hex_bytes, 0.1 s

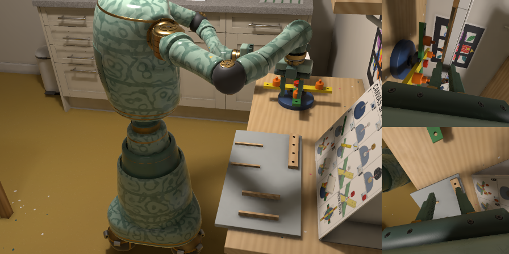R 301 699 1169, 1 100 0, 92 -1 -39, 43. L 286 729 1483, 96 0 -29, -1 -100 -1, 15. Base. Camera 870, -3 57 82, 100 5 0

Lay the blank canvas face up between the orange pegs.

7108027FE8008008009B170E7D58877FC7B3810EED800800800
